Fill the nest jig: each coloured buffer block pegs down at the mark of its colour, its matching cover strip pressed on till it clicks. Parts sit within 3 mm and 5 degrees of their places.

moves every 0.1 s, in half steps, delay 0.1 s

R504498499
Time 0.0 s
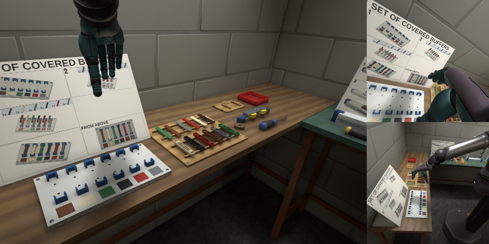C526 R455530361500600500471500596096t515488623i521606624m504606625r487607622l472604602e516441272

hold
R503498497
R505498496 B502499501
R505498494 B504498502
R507498496500502500500 B505498503
R508498493 B505498504
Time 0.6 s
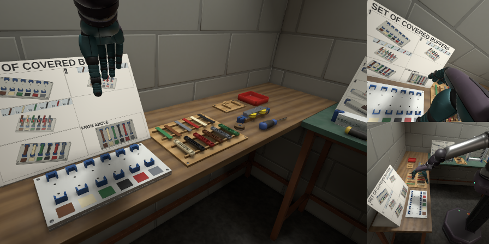C526 R455530361500600500471500596096t515488623i521606624m504606625r487607622l472604602e516441273

R508498491 B505498504
R509498489500502500500 B506497505
R509498489 B508496505
R511498488500504500500 B509496506
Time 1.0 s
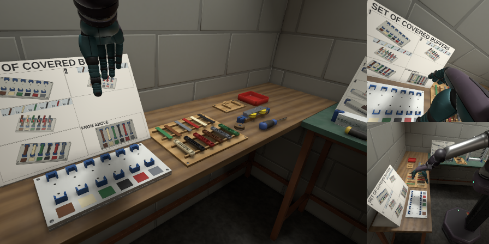C526 R455530361500600500471500596096t515488623i521606624m504606625r487607622l472604602e516441273

R511498488 B509496506
R513498486500504500500 B510496507
R514498483501504502500 B511495508
R514498485501504502500 B512495508
